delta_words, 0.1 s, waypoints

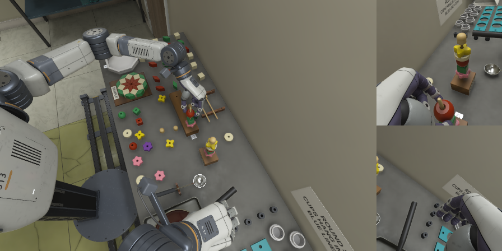R 38 495 2, 0 100 0, 93 0 37, 70, tips 15 5 124, 21 89 126, 4 90 126, -12 90 121, -28 92 108. L 5 623 374, -16 91 -38, -92 0 39, 19, tips 15 -22 125, 15 -68 126, 6 -44 67, -10 -41 60, -21 -40 54. Camera 773, -1 89 45, 100 1 0

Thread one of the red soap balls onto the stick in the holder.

R right 1 away 1 close 1t500500501i500500500m500500500r500500500l500500500 L right 2 down 28 tipaway 0 close 16t501493499i501506498m500500500r500500500l500500500
